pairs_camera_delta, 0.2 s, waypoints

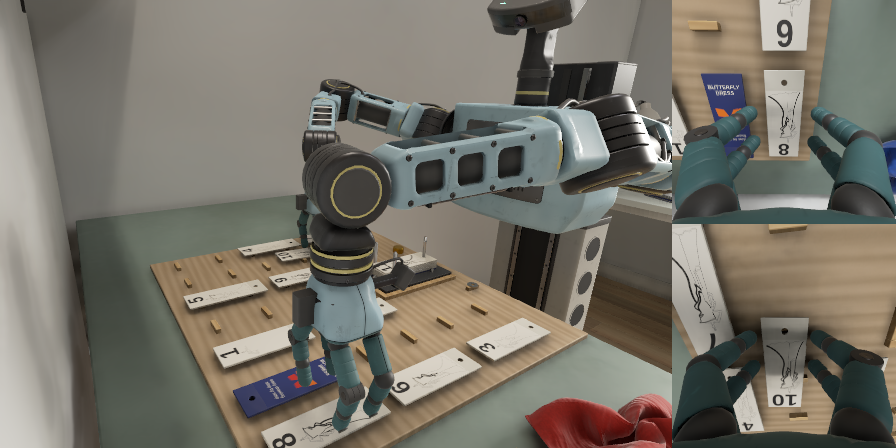R -38 50 905, -2 95 31, 47 29 -83, 55, tips 19 -36 131, 19 35 131, -19 36 131, -19 -36 131. L 1 174 429, -3 95 31, 54 28 -80, 55, tips 19 36 131, 19 -36 131, -19 -35 131, -19 36 131. Base. Camera 357, 3 -95 -31

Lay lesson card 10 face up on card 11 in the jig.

R: position x=+0 y=+2 z=+1 rotation rx=-0.4 ry=+0.6 rz=-0.2 grip=+1 thumb thumb_x=+0 thumb_y=+0 thumb_z=+0 index index_x=+0 index_y=+0 index_z=+0 middle middle_x=+0 middle_y=+0 middle_z=+0 ring ring_x=+0 ring_y=+0 ring_z=+0 | L: position x=+0 y=+0 z=+0 grip=+1 thumb thumb_x=+0 thumb_y=+0 thumb_z=+0 index index_x=+0 index_y=+0 index_z=+0 middle middle_x=+0 middle_y=+0 middle_z=+0 ring ring_x=+0 ring_y=+0 ring_z=+0 | base forward=+0 left=+0 turn_left=+0.0
